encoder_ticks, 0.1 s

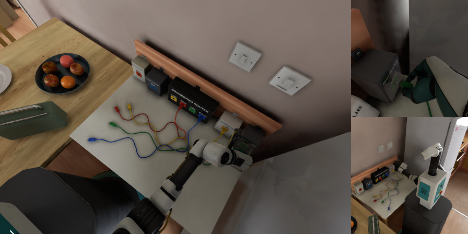R joints 35 10 59 -32 -60 107, 646 -424 59, 59 0 -81, 0 -100 0, 4, tips 16 33 125, 16 60 125, 6 45 66, -10 42 58, -22 41 53. Torso joints 353. Base. Camera 311 -238 787, 37 18 -91, 57 -82 7
2442,2162,2725,1689,1364,3270,4,16,33,125,16,60,125,6,45,66,-10,42,58,-22,41,53,353,0,0,2048

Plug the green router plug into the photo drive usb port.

2459,2165,2710,1713,1362,3220,0,17,39,123,17,55,124,6,45,66,-10,42,58,-22,41,53,353,0,0,2048
